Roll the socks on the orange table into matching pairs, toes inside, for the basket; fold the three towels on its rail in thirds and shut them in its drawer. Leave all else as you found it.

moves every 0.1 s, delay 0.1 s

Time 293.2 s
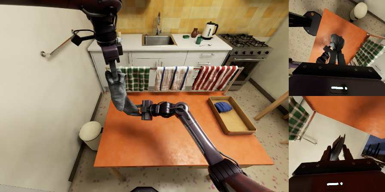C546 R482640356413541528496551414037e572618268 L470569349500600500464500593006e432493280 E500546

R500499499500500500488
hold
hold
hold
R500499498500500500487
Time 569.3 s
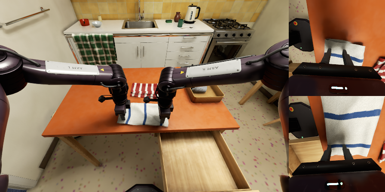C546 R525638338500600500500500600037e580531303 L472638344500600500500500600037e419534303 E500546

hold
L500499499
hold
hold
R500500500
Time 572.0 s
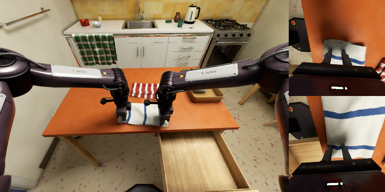C546 R525642338500600500500500600031e580534304 L472642345500600501500499600031e420537305 E500546

L499502499
R500501500
hold
R500502500501500500495 L500502499500499500495
hold
R500501499500500500500
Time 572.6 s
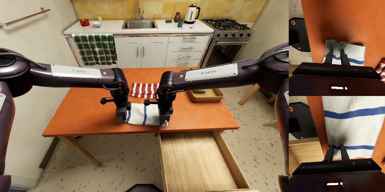C546 R525642338500600500500500600023e580534304 L472642345500600501499499600023e420537305 E500546

hold
R500501500500500500497 L499503498499500500496
R500502500 L499502498
hold
hold
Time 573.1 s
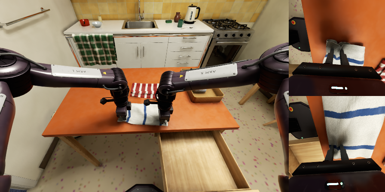C546 R525642338500600499500501600020e580534304 L472642345500600500499500600019e420537305 E500546

R500501499501500500495 L499503498500500500495
hold
R500502500
L500502498
R500501500500500500496 L500502498500500500496
hold
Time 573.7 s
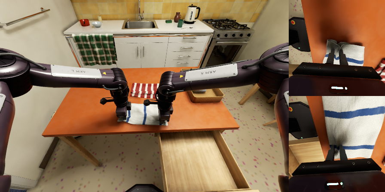C546 R525642338500600500500500600015e580534304 L472642345500600501499499600015e420537305 E500546

hold
R501502499 L499502498499500500500
R501502499500500500497 L499502498499500500497
hold
hold
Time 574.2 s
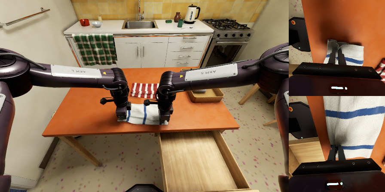C546 R525642338500600500500500600008e580534304 L472642345500600501499499600008e420537305 E500546

hold
R500502499500500500497 L499503499500500500497
hold
R501502499500500500504 L499502498500500500504
hold
R500502499500500500495 L499502498499500500495
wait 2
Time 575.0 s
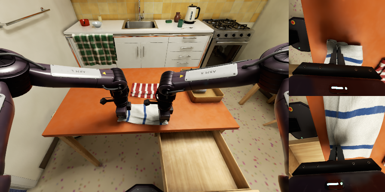C546 R525641338500600500500500600003e580534304 L472642345500600501500499600003e420537304 E500546

hold
hold
hold
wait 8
R501502499500507500500 L500503498500506500500
R501502499500513500500 L500502498500513500500
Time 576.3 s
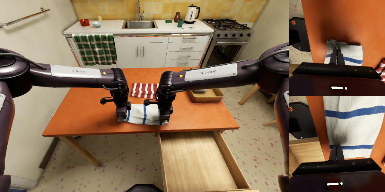C546 R525641338500600500501500600002e580534304 L472642345500600500501500600002e420537304 E500546

R501502498500515500500 L499502499500516501500
R501502498500516500500 L499502499500516501500
R500501498500517500500 L500502499500516500500
R500501499500516500500 L500501499500517500500
R500501499500516500500 L499501498500517500500
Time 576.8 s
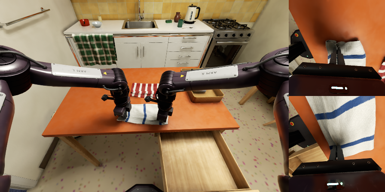C546 R525641338500600500530500595002e581536304 L472642345500600501530500596002e421535304 E500546

R500500498499516500500 L499500498500516500500
R501499498499517500500 L499499498500516500500e500504501
R501499499500517500500 L500499499500516500500
R500498499500516500500e500500500 L500498499500516500500
R500497499500515500500 L500497498500516501500
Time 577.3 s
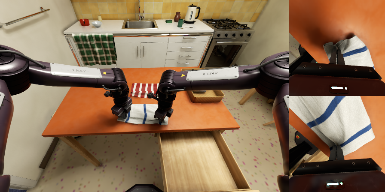C546 R525641338500600500558501582002e583538304 L472641344500600501557499582002e421535304 E500546

R501497499500516500500 L500497498500516501500
R501498499500516499500 L500497499500516500500
R501497499500516499500 L499497499500516500500e499501500
R500497499500516500500 L498497499500516500500
R501497499500516500500 L499497499500515500500e501502501
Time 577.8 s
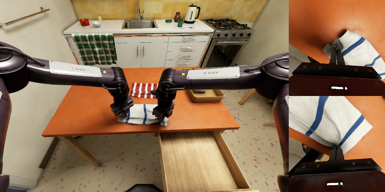C546 R525639338500600500579501561002e583539304 L472640344500600500579500561002e421532304 E500546

R502496499500516499500 L499496499500515501500
R502496499500516499500 L499496499500516501500
R502496499500516499500 L499496499500516501500
R502495499500516499500 L498495499500516501500e500500500
R502495499500516499500 L497495499500516501500e497503500
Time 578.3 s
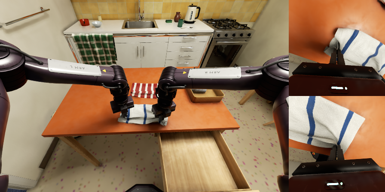C546 R525637338499600500594501535002e585540304 L473638344500600500594500535002e422531303 E500546

R503496498500516499500 L497496499500515501500
R504496498500516499500 L496496499500515501500
R504495499500517499500 L496495499500516502500
R505494499500516498500e499497500 L495494498500515502500
R507491499500510497500e496491500 L495491498500509501500
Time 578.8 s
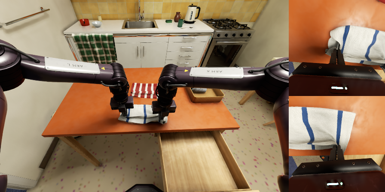C546 R524635338498600500600502506002e586542303 L474635344501600501600499506002e421530303 E500546

R508487499500504496500e496486499 L494487498500503500500
R510480499500502496500e494481498 L493481498500501500500
R512475498500502495500e496479496 L492475499500500500500
R514470498500501495500e496474494 L491470499
R515467498500501495500e493467491 L490467499500500501500
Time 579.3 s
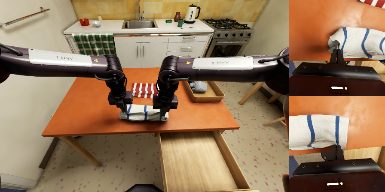C546 R525625337501600500600499502002e585533302 L474625344506600501600494500002e418525299 E500546

R516465499500502494500e492466489 L489465499500500501500
R516465498e491468488 L487466498499500501500
R516466498499503493500e490470488 L486467498499499502500
R515467499499503493500e488475490 L487468498499499502500
R514469499500503492500e485474489 L487470499500500502500
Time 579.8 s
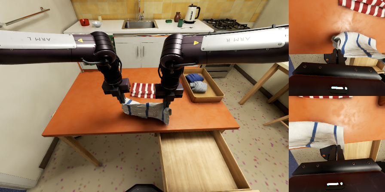C546 R527605337504600500600496503003e583516295 L474605345512599501599488500004e413517294 E500546

R514471499500503492500e483475489 L487472499500500501500
R514472499500503491500e481478489 L487472498499500501500
R514472499500503491500e478477488 L487472498499500501500e501486490
R510472499499502493500e477477486 L490472499500499500500e501486489
R510471498499503493500e475477484 L490472499500498500500e501488491
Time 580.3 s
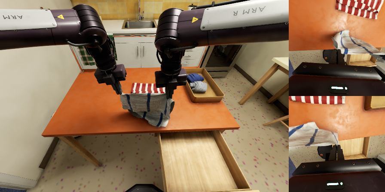C546 R528589337512599501599488502002e576503288 L473589344517598501598483499002e411511288 E500546

R510472498500503493500e476481486 L490472498499498500500
R509472499500502493500e474482485 L490472499499499499500
R509472499500502492500e470483484 L490472499500499500500
R508471499500503492500e470486486 L491472499500499500500
R507471498500503493500e469489486 L491472499500498500500e507486491
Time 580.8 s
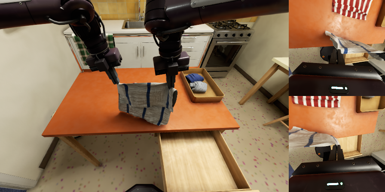C546 R528574337519598500598481503002e564492279 L472574344524597501597476499002e409507283 E500546

R507474499500502493500e467490483 L491474499500498500500e508484489
R508484499e475494488 L492484499500499501500e508489493
L493494500
hold
hold
